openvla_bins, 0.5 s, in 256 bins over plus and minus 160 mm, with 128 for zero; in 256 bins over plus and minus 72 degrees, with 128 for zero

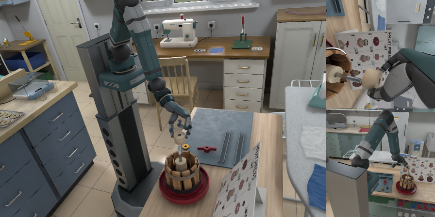R 68 107 1000, -8 98 -19, 96 2 -29, 26, tips 15 18 124, 15 74 125, 6 45 63. Base. Camera 1699, -14 -84 -53

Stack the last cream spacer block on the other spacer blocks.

124 137 126 128 129 129 30 128 128 128 128 128 128 128 128 128 128 128 128
